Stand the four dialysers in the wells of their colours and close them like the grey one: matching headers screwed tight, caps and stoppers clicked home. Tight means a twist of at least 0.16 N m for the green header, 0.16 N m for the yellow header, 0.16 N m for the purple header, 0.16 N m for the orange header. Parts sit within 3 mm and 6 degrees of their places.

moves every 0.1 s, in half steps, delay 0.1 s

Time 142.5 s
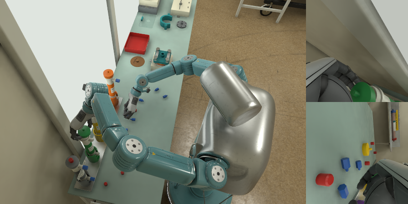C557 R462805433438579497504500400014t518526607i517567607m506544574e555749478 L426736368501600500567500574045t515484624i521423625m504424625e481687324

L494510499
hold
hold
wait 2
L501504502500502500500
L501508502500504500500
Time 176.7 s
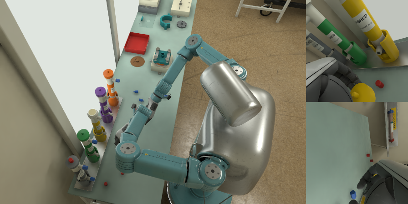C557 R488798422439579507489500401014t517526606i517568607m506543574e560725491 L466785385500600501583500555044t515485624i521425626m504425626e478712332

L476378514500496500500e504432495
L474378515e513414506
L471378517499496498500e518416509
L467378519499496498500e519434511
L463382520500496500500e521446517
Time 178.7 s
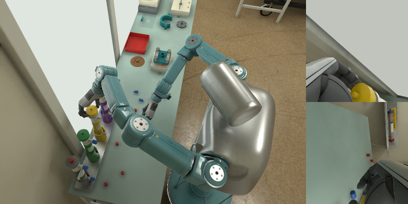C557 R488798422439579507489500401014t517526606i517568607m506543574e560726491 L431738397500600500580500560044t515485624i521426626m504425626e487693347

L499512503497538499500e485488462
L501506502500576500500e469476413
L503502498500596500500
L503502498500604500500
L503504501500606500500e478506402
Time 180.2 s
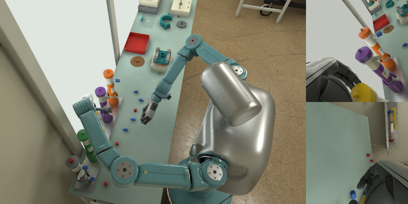C557 R488798422439579507489500401014t517526606i517568607m506543574e560725491 L432740397499600501530501405048t516487624i521424626m504424626e476703314

L499502498500436500500t500503500i500497500m500497500
L500500500500412500500t500504500i500494500m500494500
L498500501500404500500t500502500m500495500
L497498502502402499500t499500500i500497500e510458541
L498498501502398499500t500499500
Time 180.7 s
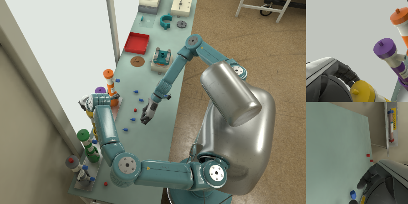C557 R488798422439579507489500401014t517526606i517568607m506543574e560725491 L432741397499600499587500451058t515490625i521417626m504417626e478693316

L498498501502396499500
L498502501500396500500t500499500e519486593
L498500501500396500500
L501498502500396500500
L503502501500414500500i500504500m500506500
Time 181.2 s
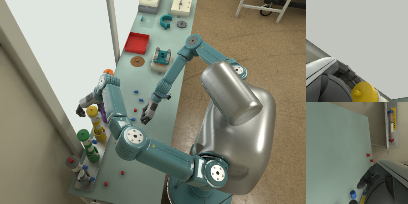C557 R488798422439579507489500401014t517526606i517568607m506543574e560725491 L431740397500600500594500535057t515489624i521417626m504417626e482690334

L503504501500454500500
L500502500500486500500i500504500m500506500
Li500506500m500506500
Li500506500m500506500
Li500506500m500506500
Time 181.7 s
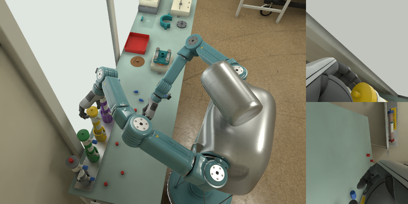C557 R488798422439579507489500401014t517526606i517568607m506543574e560725491 L432740397499600500579501562049t515489625i521424626m504425626e487693348

L500502500500518500500i500502500m500501500
L500502500502556499500t500490500i500506499m500502499e475476433
L502502499501588497500t501480498i500511498m500504498
L502500499499602498500t501473495i500515496m500507497
L503500501500604500500
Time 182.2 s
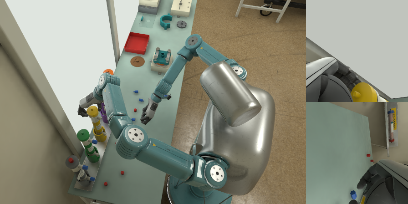C557 R488798422439579507489500401014t517526606i517568607m506543574e560726491 L432740397500600499599500510044t516487625i521427626m504428625e481690330

L503500501502604499500t501474495i499518495m501510497e483512408
L502500499502604499500t501475495
L502500499502600499500
L499500498502596499500
L499500498502594499500
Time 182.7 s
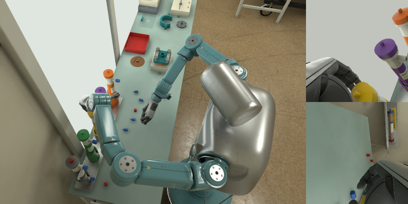C557 R488798422439579507489500401014t517526606i517568607m506543574e560725491 L432741397500600500567500426044t516487624i521427625m504429625e477697312

L499500498500590500500t500479497i499514497m500507498
L499500498500558500500t500492499i500506499m500503499
Lt500501500i500499500m500499500
Lt500501500
L502500499498496501500t500501500i500498500m500498500
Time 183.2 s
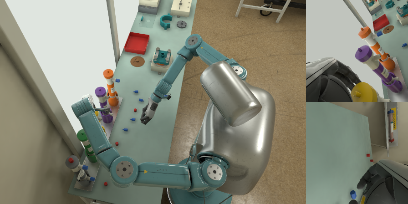C557 R488798422439579507489500401014t517526606i517568607m506543574e560725491 L432741397500600501530501405048t516489625i521425625m504427625e476703314

L500500500498466501500t500501500i500498500m500498500e504476485
L500500500499430498500t500504500i500494500m500494500
L500500500500412500500i500493500m500492500
L498500501500404500500t499501500i500495500
L499500503500400500500t499498500e512460543
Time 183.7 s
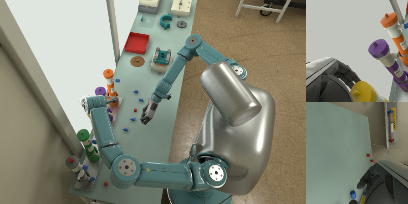C557 R488798422439579507489500401014t517526606i517568607m506543574e560726491 L432741396500600500573500432058t516492625i521419626m504420625e477696312

L499500503500398500500t499497500
L498498501501396502500t500497500e517474580
L498500501501396502500
L498500501500396500500
L498502501499396498500i500501500
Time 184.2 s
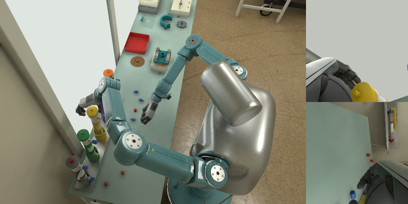C557 R488798422439579507489500401014t517526606i517568607m506543574e560725491 L431740396500600500595500530056t515489625i521418625m504418625e483690335

L501502502500422500500t500495500i500505500m500505500
L506502501500462500500
Li500505500m500505500
Lt500501500i500505500m500505500
Lt500501500i499500500m500505500
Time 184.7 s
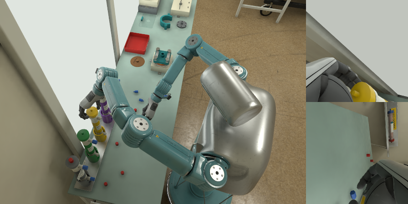C557 R488798422439579507489500401014t517526606i517568607m506543574e560725491 L432740396500600500579500562048t515487625i521423626m504423625e486693347

Lt500493499i499503499m500501499
Lt501482497i499508498m500502499
Lt502474495i500514497m500505498
Li500515497m500507498
Lt502476495i500517497m501509498
hold
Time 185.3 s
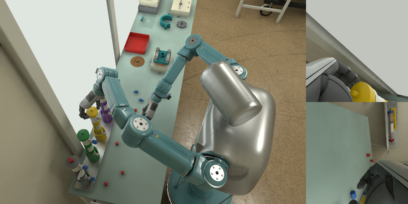C557 R488798422439579507489500401014t517526606i517568607m506543574e560725491 L432741397500600500579500562045t515484624i521424625m504424625e486693347

L498500501500526500500e491482472
L498500501500568500500
L501500497500596500500
L501500497502604499500
Re498500501 L502500499502604499500e480504401
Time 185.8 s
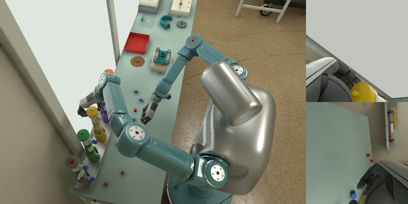C557 R488798422439579507489500401014t517526606i517568607m506543574e560725491 L432741397500600500597501524045t516484624i522425625m504425625e482689334

L502500499500604500500
L502500499500602500500
L499500498502598499500
L499500498502596499500
L499500498500594500500e493538493
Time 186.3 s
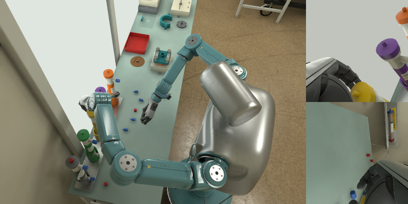C557 R488798422439579507489500401014t517526606i517568607m506543574e560725491 L432741397500600500570500429045t516484624i522425625m504425625e477697312

L499500498500582500500t500483497i499511498m500506499
L499500498500548500500t500495500i500503500m500502500
Lt500501500i500499500m500499500
Lt500501500i500499500m500499500
L500502500500490500500t500501500i500498500m500498500
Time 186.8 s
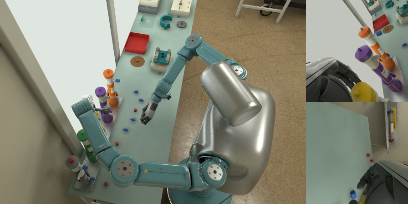C557 R488798422439579507489500401014t517526606i517568607m506543574e560725491 L432741396500600501530501405047t516486624i522424625m504424625e476702314

L500502500499458498500t500502500i500498500m500497500
L500500500499426498500t500504500i500495500m500495500
L501498502500410500500t499503500e510452501
L499500503500408500500t499501500
L498500501500404500500i499499500
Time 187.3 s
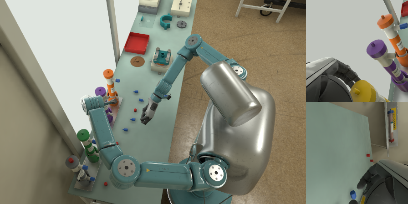C557 R488798422439579507489500401014t517526606i517568607m506543574e560725491 L432741396500600500575500434056t516490624i522418625m504418625e478693314

L499498503500398500500e517462566
L499498503501396502500t500499500
L498498501498396501500
L497502499500396500500
L498502501500398500500t500499500i500501500m500501500
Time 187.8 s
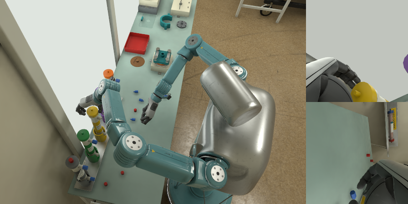C557 R488798422439579507489500401014t517526606i517568607m506543574e560725491 L431740397500600500597500522056t515489624i521417625m504418625e483689336

L503502501500426500500t500495500i500505500m500505500
L506502501499466498500
Lt500495500i500505500m500505500
L500502500t500501500i500505500m500505500
L498502501500500500500t500501500i501500500m500505500
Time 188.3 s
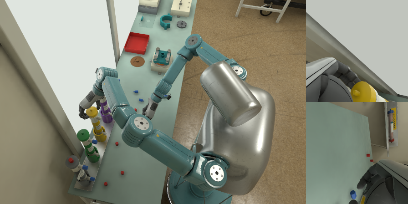C557 R488798422439579507489500401014t517526606i517568607m506543574e560725491 L432741396500600500579500562048t515486625i521422625m504423625e487693348

L500502500500502500500t500497500i500501500m500500499
L500502500500532500500t501486498i500505499m500501499e487480463
L500500500500572500500t501477496i499513498m500504499
L502500499500596500500t501475495i499515497m500507499
L502500499502604499500t501477496i499516497e473492393
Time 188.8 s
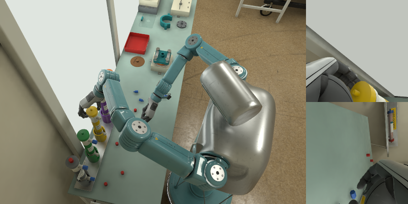C557 R488798422439579507489500401014t517526606i517568607m506543574e560725491 L432741397500600499592500540045t516484624i521423625m504424625e484689339

L501500502502606499500t501476495i500518496m500509498
L502500499502604499500
L502500499502602499500i500517497e485530431
L499500498500598500500
L499500498500594500500
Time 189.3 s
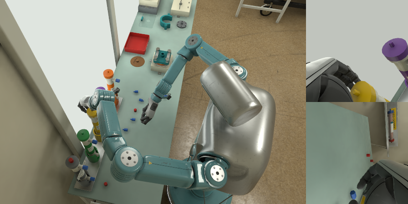C557 R488798422439579507489500401014t517526606i517568607m506543574e560725491 L432741397500600500580500440044t516484624i522424625m504425625e478694313

L499500498501592497500
L499500498502580499500t500484497i499511498m501505499
L500500500500546500500t500496500i500503500m500501500
Lt500501500i500499500m500499500
Lt500501500i500498500m500499500
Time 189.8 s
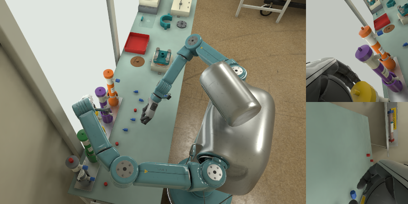C557 R488798422439579507489500401014t517526606i517568607m506543574e560725491 L432741397500600500529500404046t516485625i521423625m504425625e476702314

L500502500500488500500t500501500i500498500m500498500e503488493
L500502500500454500500t500502500i500498500m500497500
L500500500498422501500t500504500i500495500m500494500
L500500500500410500500i500496500
L498498501500406500500t499501500i500498500m500497500
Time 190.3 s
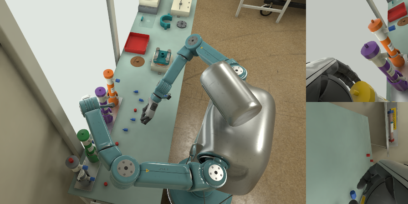C557 R488798422439579507489500401014t517526606i517568607m506543574e560725491 L432741396500600499564500423055t516488625i522418626m504419625e478695312

L498500501500402500500e514456551
L499498503501398502500
L499498503501396502500
L498500501500396500500e521496597
L498502501500396500500
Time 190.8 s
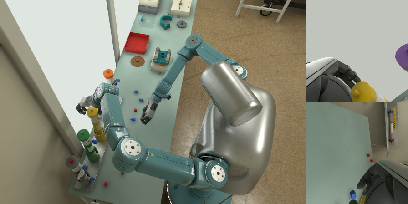C557 R488798422439579507489500401014t517526606i517568607m506543574e560725491 L432741397500600500600500495056t515489625i522417626m504418625e481688326

L500500500500398500500t500498500i500502500m500502500
L503500501500430500500t500495500i500505500m500505500
L503502501500470500500t500495500
Lt500495500i500505500m500505500
Lt500501500i500505500m500505500
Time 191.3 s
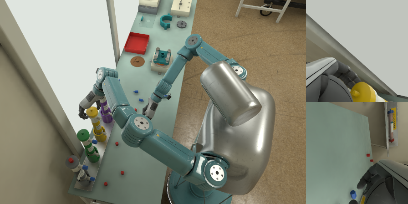C557 R488798422439579507489500401014t517526606i517568607m506543574e560725491 L432741397500600500579500561049t515486625i521421626m504421625e487692347

Lt500498500i500502500m500501500
Lt501488498i499506499m500502499
Lt502477496i499510498m501504499
Lt502475495i499514497m501507498
hold
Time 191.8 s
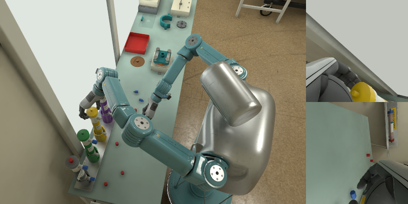C557 R488798422439579507489500401014t517526606i517568607m506543574e560725491 L432741397500600500579500561045t515483624i521423625m504423625e487692348

Lt501476495i499516497m500510498
L500500500500502500500
L500500500500534500500m500509498e486478461
L500502500500576500500
L502502499501598497500
L502502499501604497500e475492397
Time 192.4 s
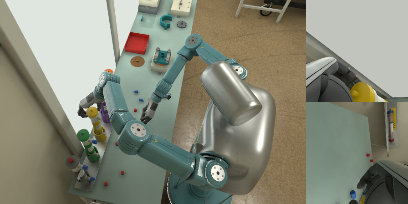C557 R488798422439579507489500401014t517526606i517568607m506543574e560725491 L432741397500600500598500520045t515484624i521424625m504424625e482688333

L501502502500606500500
L503502501500604500500
L502502499502602499500
L501502497502598499500e489536447
L499502498500594500500
